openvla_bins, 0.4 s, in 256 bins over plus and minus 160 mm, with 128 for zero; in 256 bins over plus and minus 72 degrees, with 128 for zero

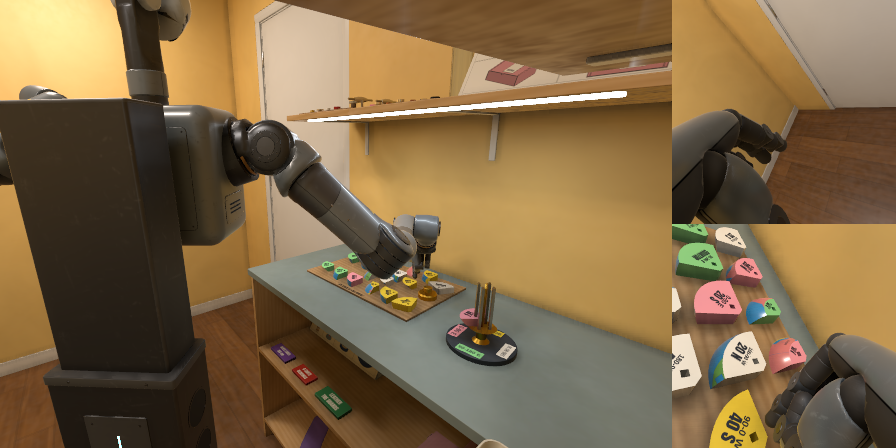R 273 172 1118, 1 97 25, 21 -24 95, 0, tips 23 44 81, 23 47 124, 6 44 75, -13 40 67. L -761 -168 1037, 2 97 25, -6 25 -97, 96, tips 17 13 122, 29 -106 123, 6 -107 125, -18 -107 121. Base. Camera 495, -1 -97 -25

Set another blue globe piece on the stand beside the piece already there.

130 119 111 128 83 120 0 128 128 128 128 128 128 128 128 128 128 128 128 128 128 128 128 128 128 255 128 128 128 128 128 128 128 128 128 128 128 128 128 128 128
